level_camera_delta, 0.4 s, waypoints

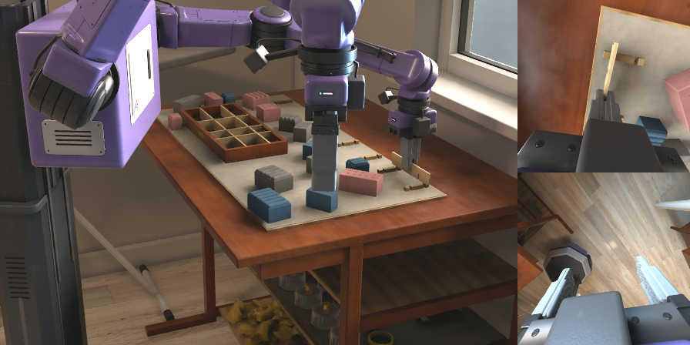R 80 361 919, 0 100 0, -8 0 -100, 94. L 331 635 1625, 0 100 0, -92 0 -39, 3. Base. Camera 679, 0 37 93, 100 1 0

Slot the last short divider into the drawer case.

R499500500 L439452553500476500497 B500500500
